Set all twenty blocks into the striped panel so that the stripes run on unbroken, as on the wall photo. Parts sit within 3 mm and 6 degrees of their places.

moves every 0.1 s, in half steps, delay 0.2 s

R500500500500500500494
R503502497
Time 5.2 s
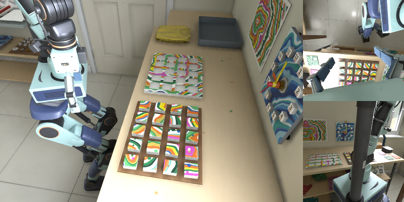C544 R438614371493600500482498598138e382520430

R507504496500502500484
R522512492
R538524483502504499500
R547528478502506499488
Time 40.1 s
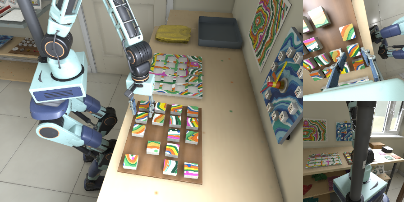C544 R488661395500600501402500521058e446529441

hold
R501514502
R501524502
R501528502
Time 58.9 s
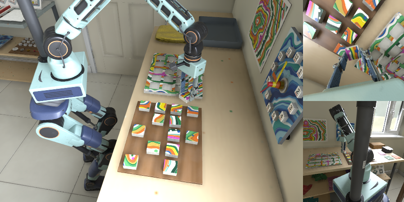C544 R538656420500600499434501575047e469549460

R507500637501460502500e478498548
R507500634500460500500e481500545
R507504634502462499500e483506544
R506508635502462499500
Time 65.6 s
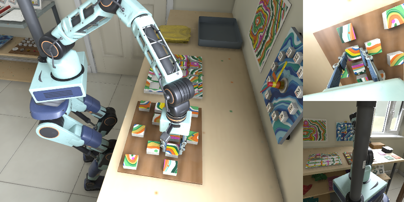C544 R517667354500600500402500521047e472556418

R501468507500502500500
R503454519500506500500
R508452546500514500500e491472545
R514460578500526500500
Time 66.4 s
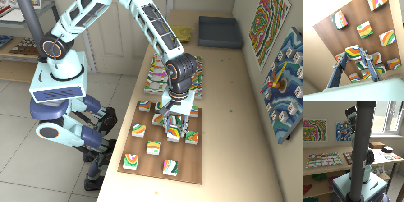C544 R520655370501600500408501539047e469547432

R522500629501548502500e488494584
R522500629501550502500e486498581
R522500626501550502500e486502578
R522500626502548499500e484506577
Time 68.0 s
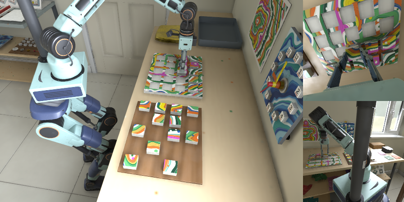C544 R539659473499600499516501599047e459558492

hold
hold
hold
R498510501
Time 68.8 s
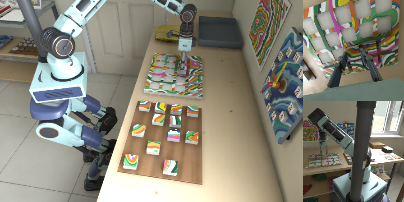C544 R539663475500600499517501599047e460560493

R500510500500500500510
R498504501500500500504
R500502500
hold
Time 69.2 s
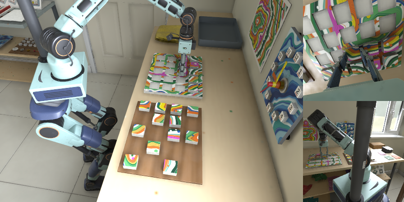C544 R539666475499600499517502599048e461561494

hold
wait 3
R500486500
R500470500
R498460494
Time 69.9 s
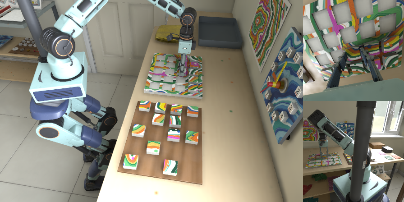C544 R539666475499600499517502599051e461562494

R496462483500500500507
R493472456e495482488
R488482428
R484492405500498500500
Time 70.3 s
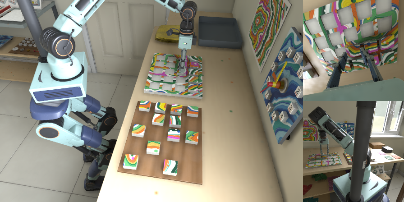C544 R539658472499600499517501599053e459558492

R483496388
R480500382500498500500e516482454
R479500381500498500500e519488455
R479500381500498500500e521490450
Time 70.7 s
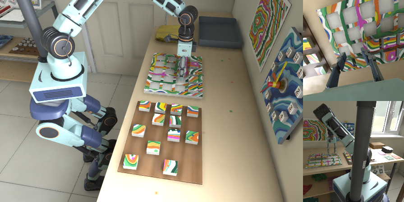C544 R535656451500600499516501599058e460553485

R480500382e522490446
R480502382e525494444
R480506382500498500500e526500441
R480510382e527506440
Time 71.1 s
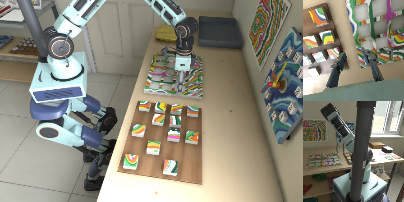C544 R530656425500600500515500599058e465550474

R480516382499498498500e527510437
R484518395e526514441
R486518414e523516451
R490512443
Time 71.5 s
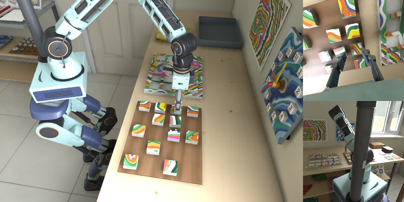C544 R525659400500600500513500599058e470551460

R494508468
hold
hold
R500500500
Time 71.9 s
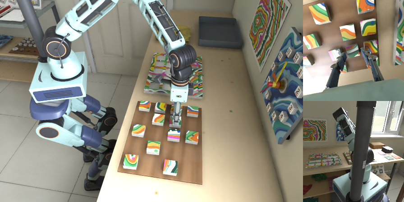C544 R523661389500600500513500599058e474553452

hold
R500502500
R499510498
R497520500
R497524500500498500500
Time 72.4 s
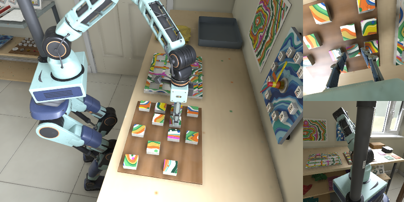C544 R523662389500600500513500599058e474553452

R500520500500498500483
R500514500
hold
R500504500
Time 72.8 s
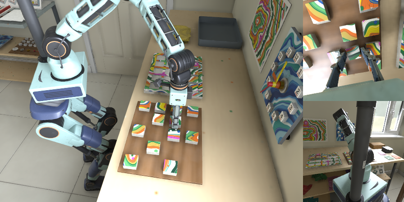C544 R523666389500600500513500599055e475555451

hold
R500504500500500500492
R500502500
R500496500
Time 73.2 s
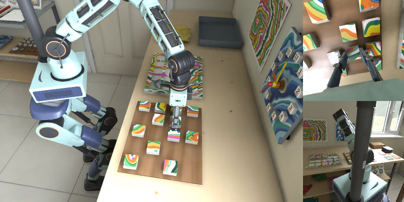C544 R523666389500600500513500599047e475555451

R501488502
R501470507500504500500
R503454516500510500500
R507452542500524500500
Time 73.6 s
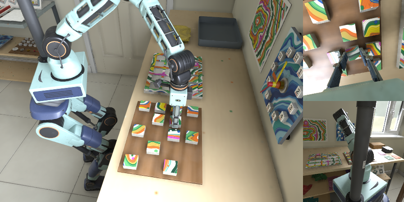C544 R523665389500600500513500599047e475555451

R514462568501542502500e483494557
R517478593501560502500e486506576
R518492606501572502500e486512581
R520500615500578500500e483518584
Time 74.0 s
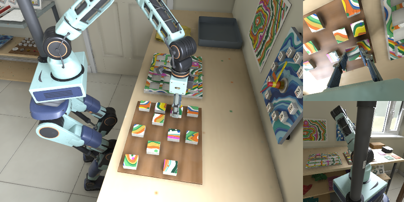C544 R525656398501600500531500595047e471551459

R520502615501580502500e481524579
R521502614501582502500e480528575
R521504614502582499500e481530572
R520510615502582499500e479534571
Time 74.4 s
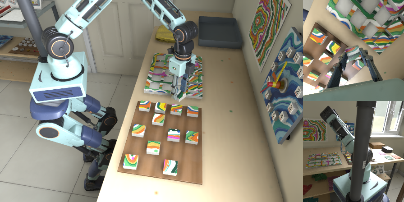C544 R529655421500600499577501564047e467555477

R519514611500576500500e481536564
R520516599501566502500e485538553
R515516585503552500500
R510512555502532499500
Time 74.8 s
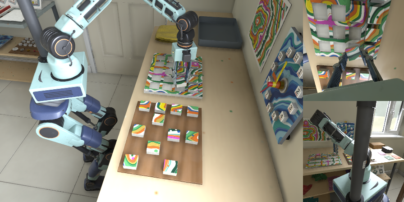C544 R534657446500600499599500510047e463562492

R506506529502516499500
R504504510
R500502503
hold
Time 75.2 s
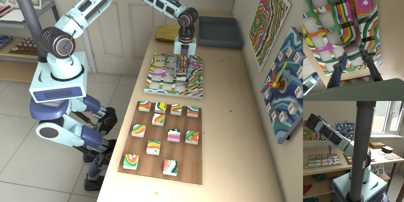C544 R537659459500600500599500484047e461567498

hold
R499510498498500501500
R499520498
R500524500497500500500
